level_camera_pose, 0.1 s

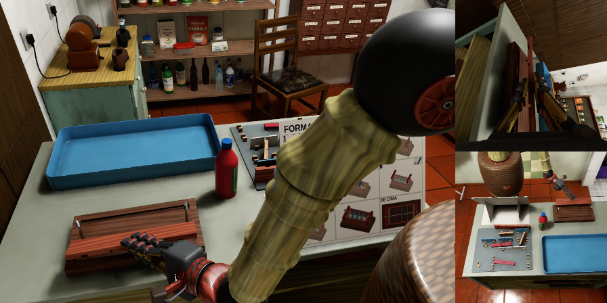R -188 589 432, -79 28 55, -8 -93 35, 12. Base. Camera 678, 1 61 79, 100 -1 0
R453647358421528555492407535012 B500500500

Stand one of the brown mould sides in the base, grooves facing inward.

R453641358421527555492407535000
